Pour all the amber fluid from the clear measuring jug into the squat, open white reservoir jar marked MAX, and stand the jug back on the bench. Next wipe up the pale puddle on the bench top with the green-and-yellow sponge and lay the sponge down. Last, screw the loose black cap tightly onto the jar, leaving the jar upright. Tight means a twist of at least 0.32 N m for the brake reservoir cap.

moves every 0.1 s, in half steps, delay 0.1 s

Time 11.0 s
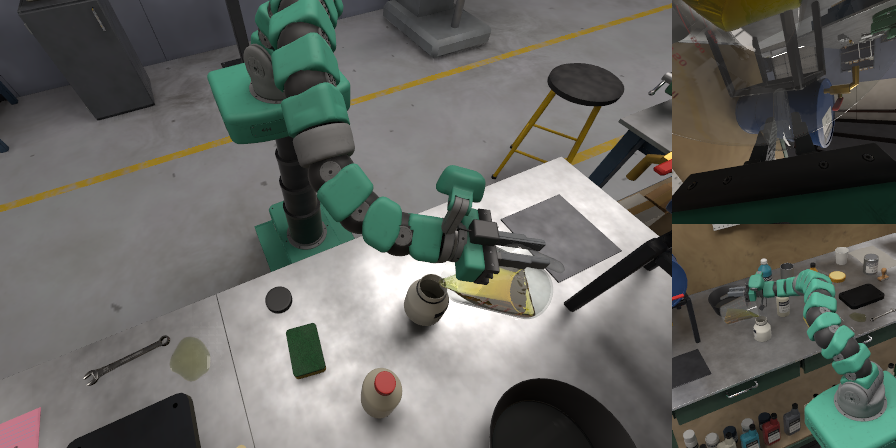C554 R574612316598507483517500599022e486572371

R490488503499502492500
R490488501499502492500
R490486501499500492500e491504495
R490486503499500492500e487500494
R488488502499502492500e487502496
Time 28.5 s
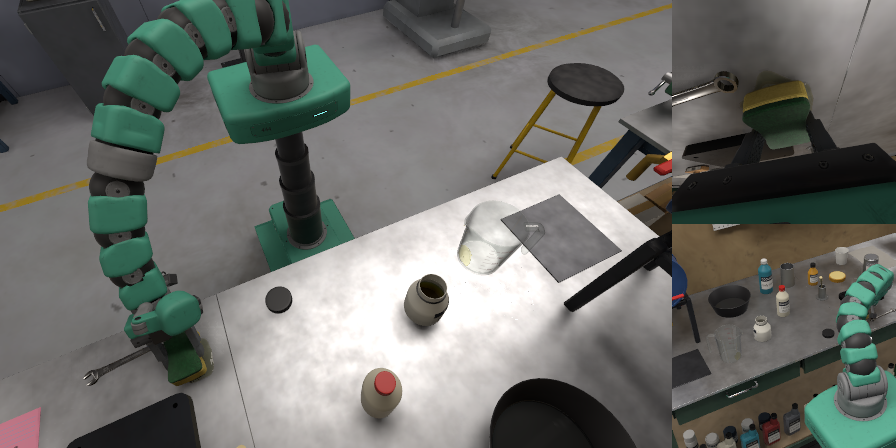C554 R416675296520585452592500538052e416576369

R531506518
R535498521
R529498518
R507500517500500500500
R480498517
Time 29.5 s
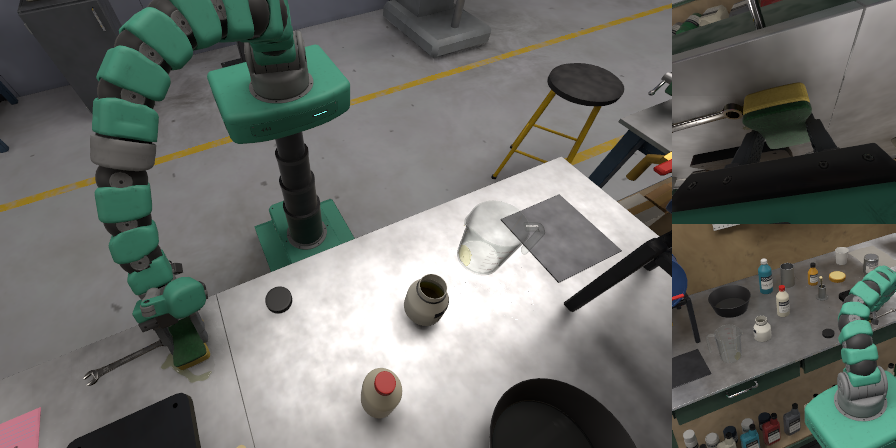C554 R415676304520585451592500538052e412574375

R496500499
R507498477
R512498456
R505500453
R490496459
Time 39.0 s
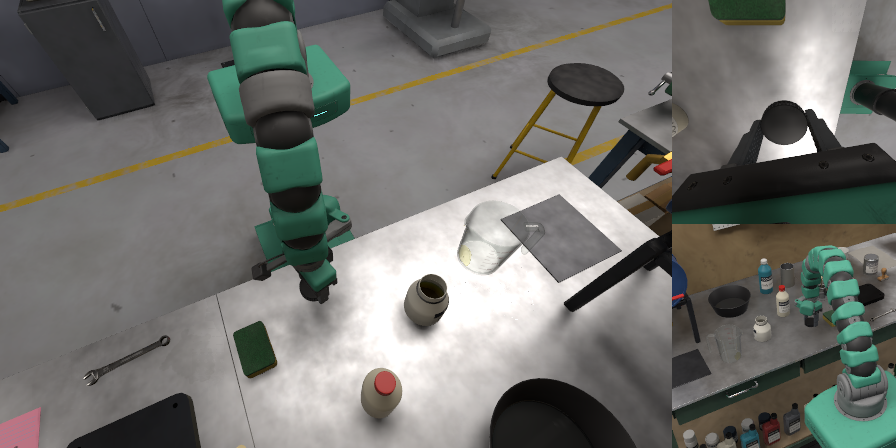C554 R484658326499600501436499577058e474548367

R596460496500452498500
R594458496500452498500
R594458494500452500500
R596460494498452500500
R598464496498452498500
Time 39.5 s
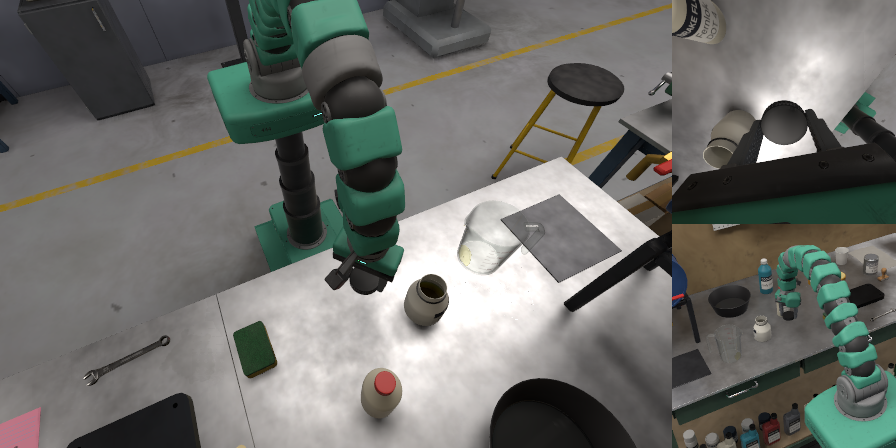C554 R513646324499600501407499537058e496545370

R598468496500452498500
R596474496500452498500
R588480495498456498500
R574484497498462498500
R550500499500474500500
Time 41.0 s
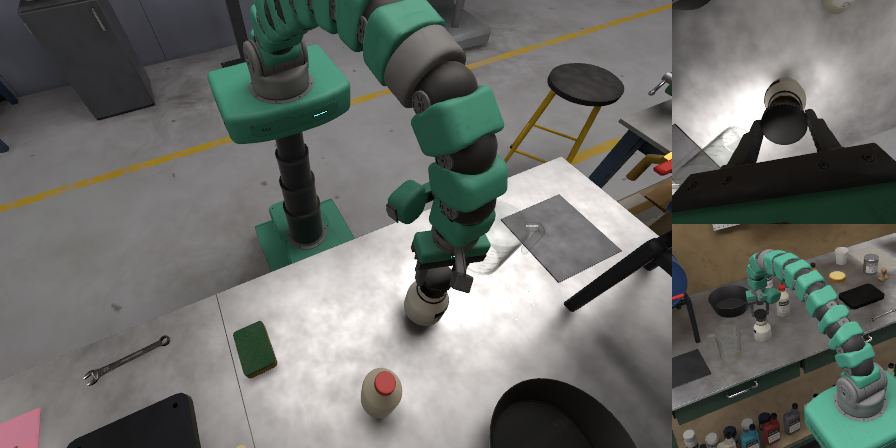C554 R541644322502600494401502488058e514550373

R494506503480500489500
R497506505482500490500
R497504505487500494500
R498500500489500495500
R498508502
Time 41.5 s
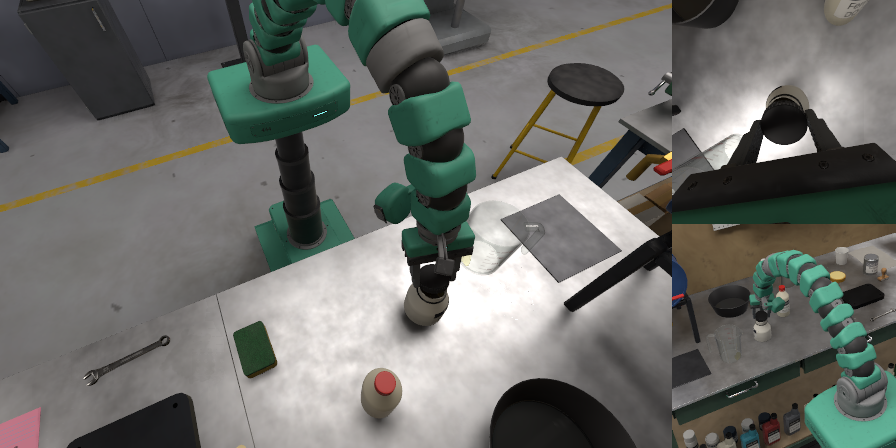C554 R540647323511597478401509487058e510544379

R500512500
R502510498
R503504495
R503500493
R503498493504500501500
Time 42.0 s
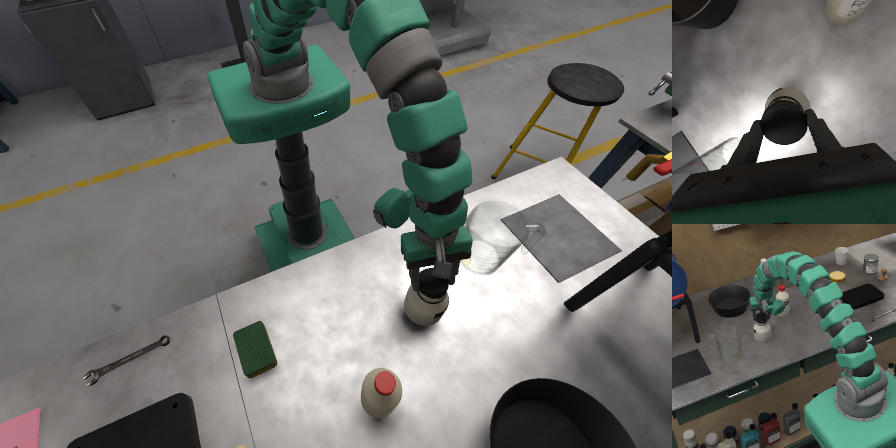C554 R541650322511597478401509487058e511547378

R503500495513500506500
R504504497522500513500
R502508498526500514500
R500508498524500513500
R498506502515500508500
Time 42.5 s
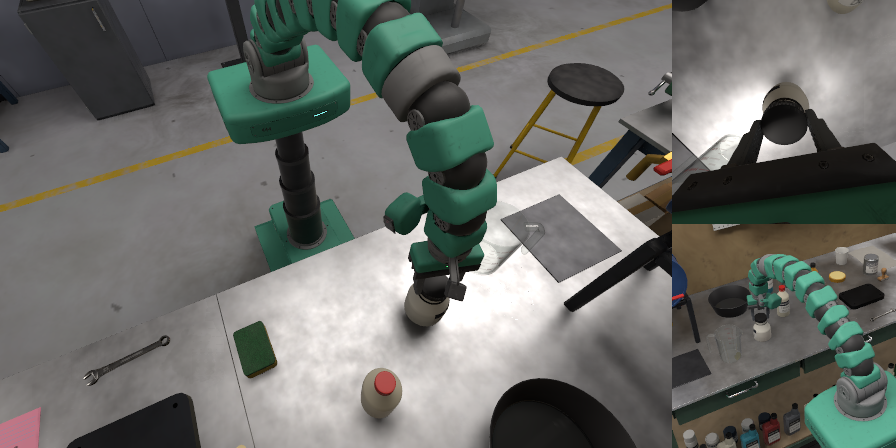C554 R541651321501600498401500488058e515556370

hold
R499500504
hold
hold
R498498502
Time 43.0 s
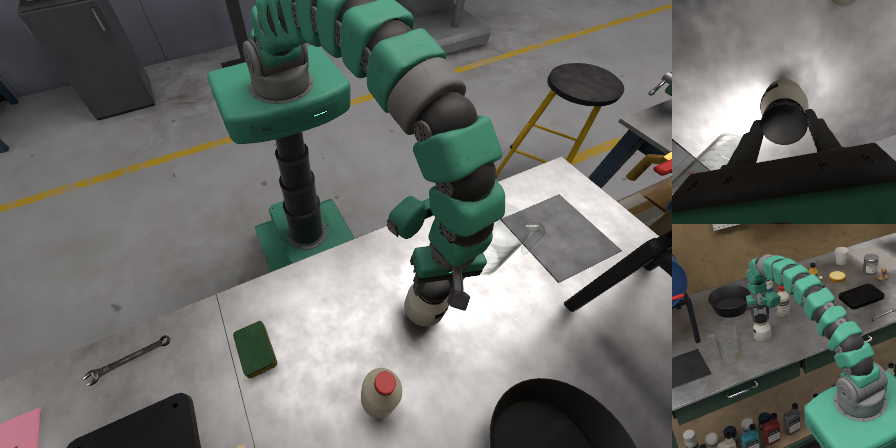C554 R541652321500600500401500488058e516557369

hold
hold
R500502502
R500508502
R498510502
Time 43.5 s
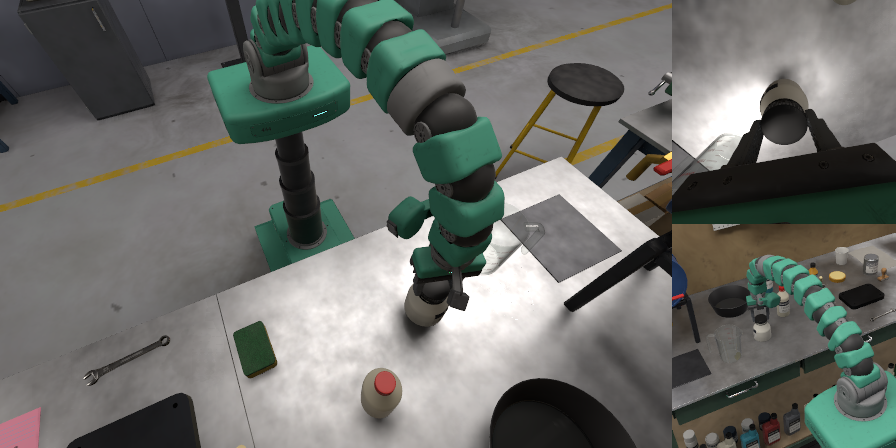C554 R541652321500600500401500488058e516558369

R498514502500508500500
R500514502500542500500
R500516502498582500500
R500516502500600500500
R500516502500602500500
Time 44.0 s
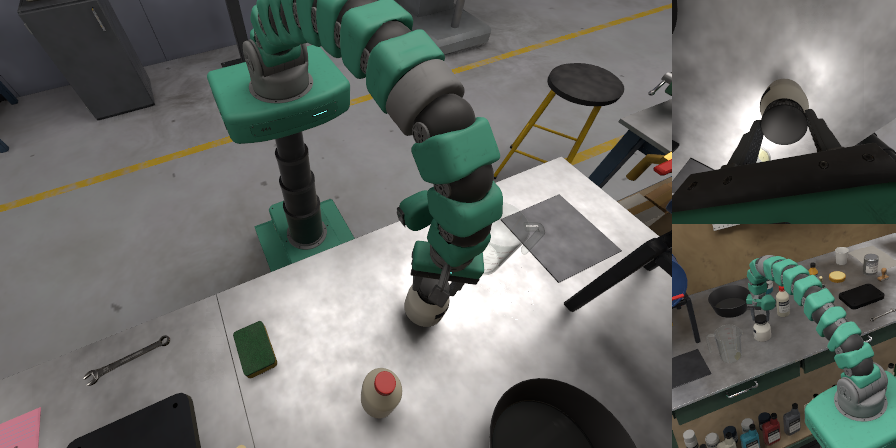C554 R541652321500600500404500529058e516558369

R500516502500604500500
R500516502500604500500
R502516502500604500500
R502516502500604500500
R502516502500604498500
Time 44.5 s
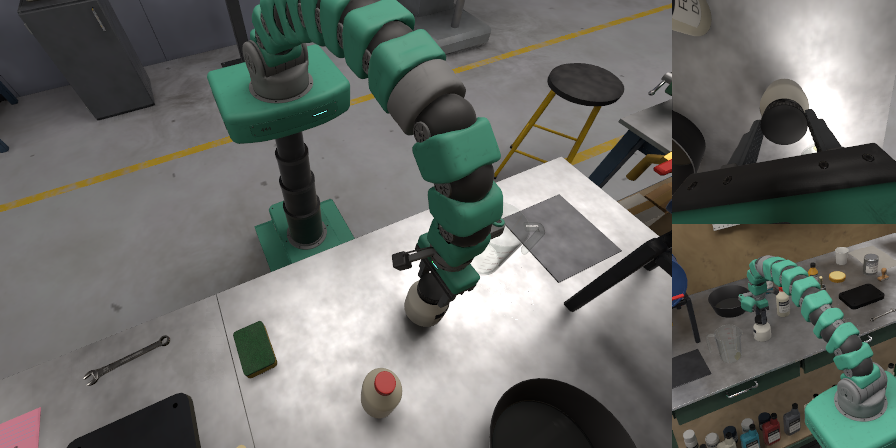C554 R541652321499600500469500595058e517558369

R502516500500602498500
R502516500500604500500
R500516500500604500500
R500516500500602498500
R500516500500604500500
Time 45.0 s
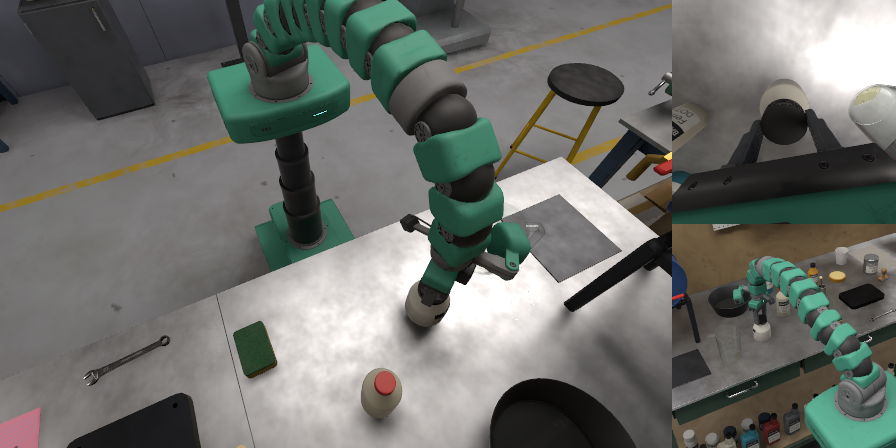C554 R541653321500600500568500573058e518559370

R500516500500604500500
R498516500500604500500
R498516498500604500500e507524509
R498516498500604498500
R498516500500604500500
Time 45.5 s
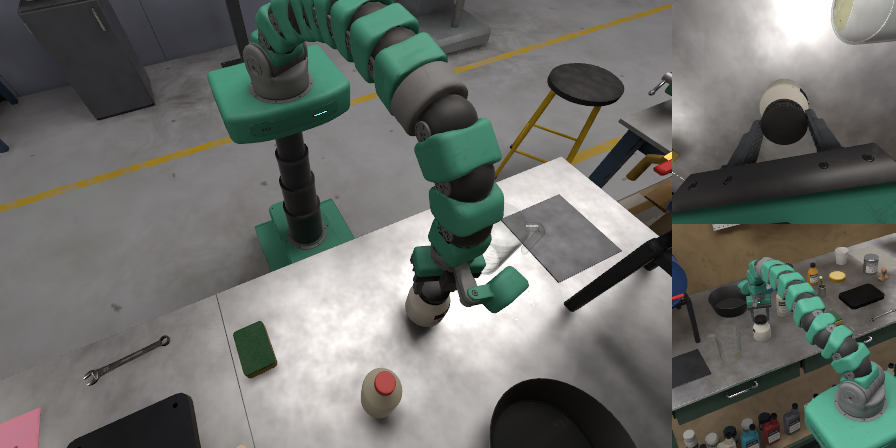C554 R542653321500600500599500485058e519562372

R498518500500604500500
R498518500500604500500
R498518500500596500500e516540516
R496518501500560500500e510532513
R496516501500522500500
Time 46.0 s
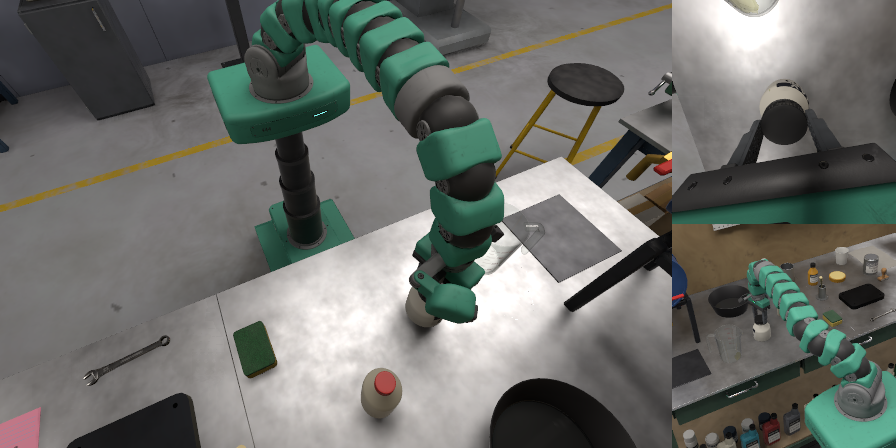C554 R542653321500600500556500417058e523568375

hold
hold
R496522501500510500500
R496526501500522500500
R496528501500530500500
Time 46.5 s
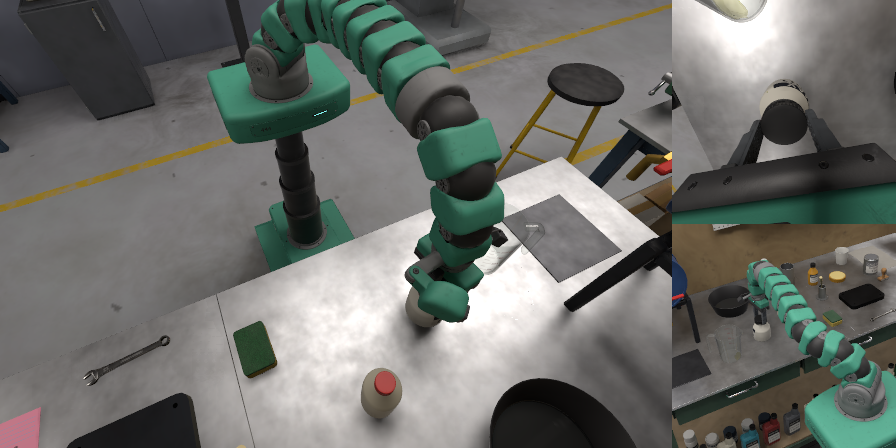C554 R542653321500600500548500412058e524569376

R496528501500532500500
R496528503500534500500
R496528503500536500500
R498528502500536500500
R498528502500534500500
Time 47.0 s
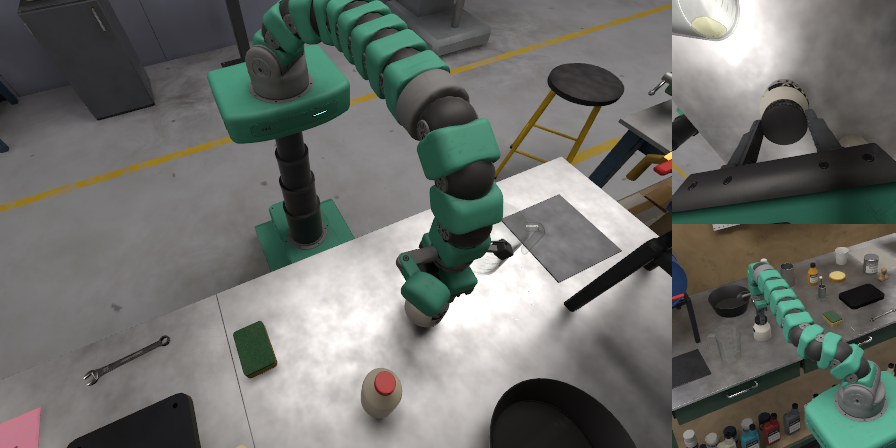C554 R541653321500600500523500403058e525572377

R500528502500526500500
R500528502500518500500
R502500498500500500500
R502500498500498500500
hold
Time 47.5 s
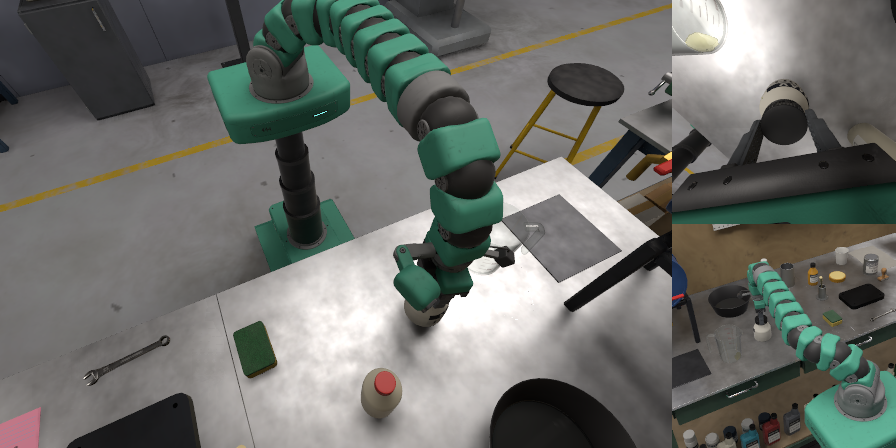C554 R541653321500600500510500401058e525573378

hold
hold
R500498502
hold
hold
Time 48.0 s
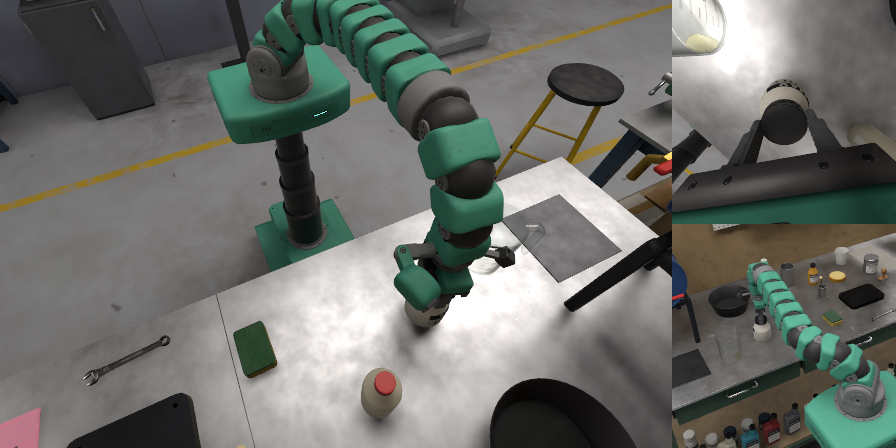C554 R542653321500600500509500400058e525573378

hold
hold
hold
hold
hold
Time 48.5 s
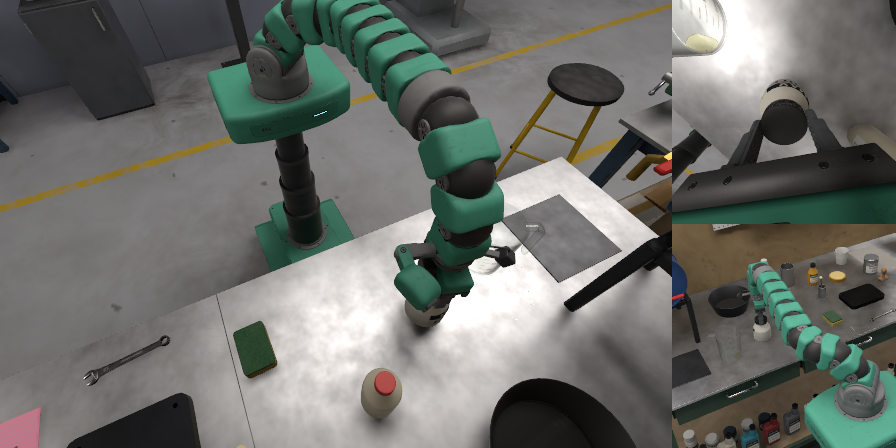C554 R542653321499600500509500400058e526573378

hold
R500498502500500500530
hold
hold
hold
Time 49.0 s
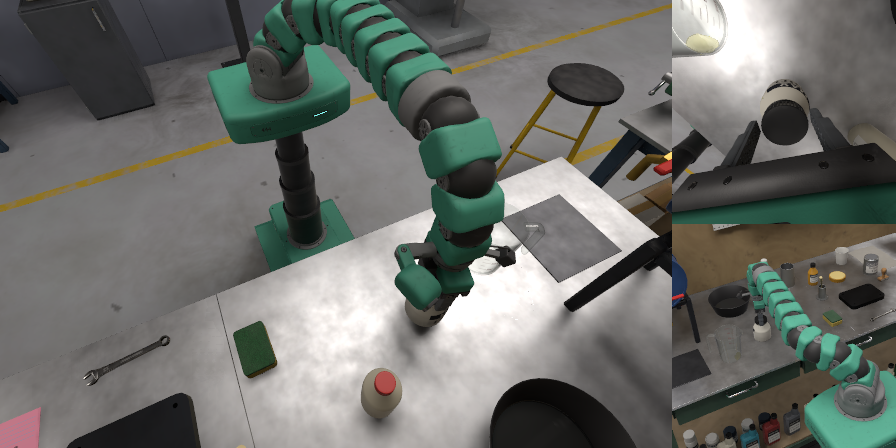C554 R542653321499600500509500400085e526573378

R498494498
hold
R498490500
R498472500
R497450505
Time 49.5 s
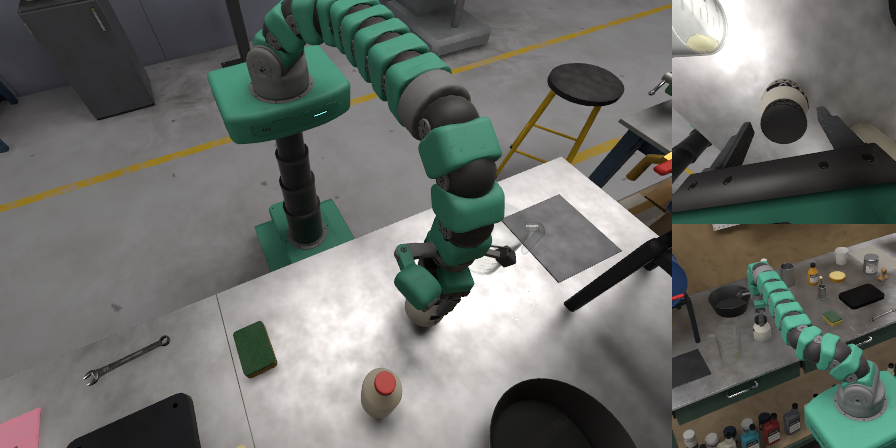C554 R541650321500600500509500400088e525572378

R492432513
R488422526
R479420537
R476428544
R476448542e475442534
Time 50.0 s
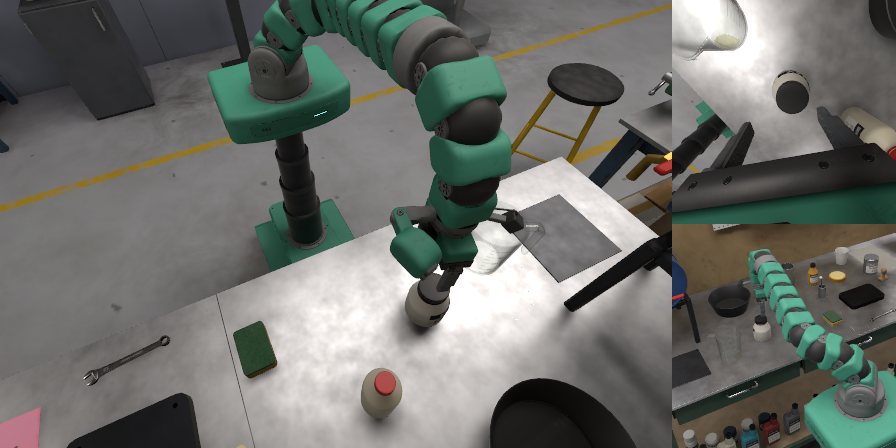C554 R538633326500600499509499400088e523561384

R483466533e473448520
R490482518e483470507
hold
hold
hold
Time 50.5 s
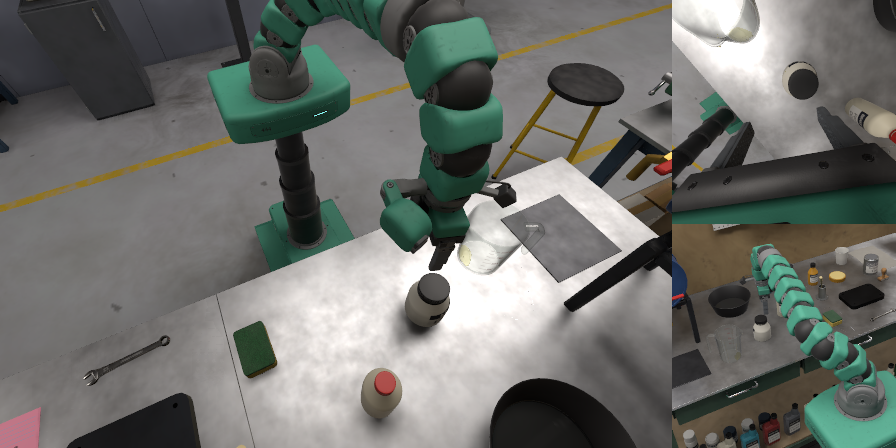C554 R535627331499600500509500400088e518551389

R500496502
hold
hold
hold
hold
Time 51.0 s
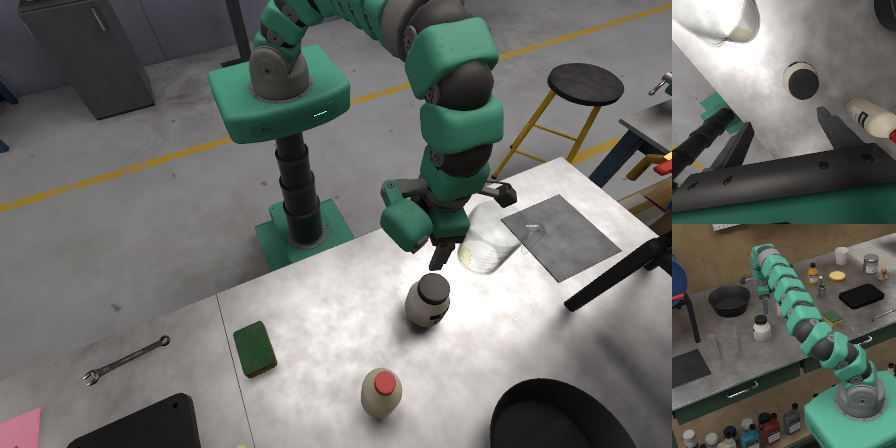C554 R535627332499600500509500400088e518551389

hold
hold
hold
hold
hold
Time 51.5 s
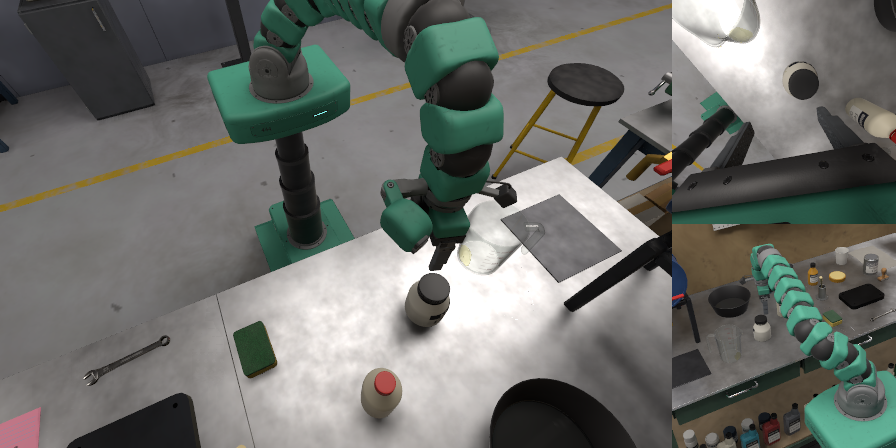C554 R535627332499600500509500400088e518551389

hold
hold
hold
hold
hold
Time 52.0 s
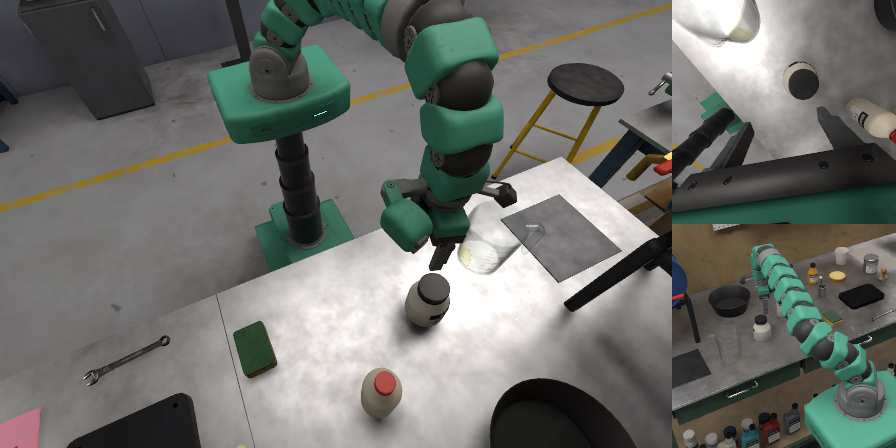C554 R535627332499600500509500400088e518551389

done
